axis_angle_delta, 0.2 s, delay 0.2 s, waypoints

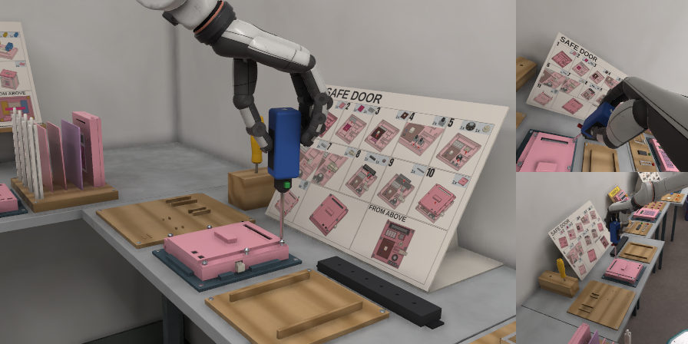R 234 -612 207, 8 -17 -98, 29 -94 19, 37, tips 22 38 176, 29 96 177, 6 96 178, -18 91 173, -40 94 155. Base. Camera -609 -557 362, 97 -2 -25, -2 -100 1

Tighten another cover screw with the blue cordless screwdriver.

position: 0.0 0.2 -0.9; rotation: 0.73 -0.04 -0.69 0.7; gripper: 2.2; thumb: 0.2 2.9 -0.8; index: 0.0 -1.7 -0.5; middle: 0.0 -1.1 -0.3; little: 0.0 0.0 0.0
base: 0.0 0.0 0.0
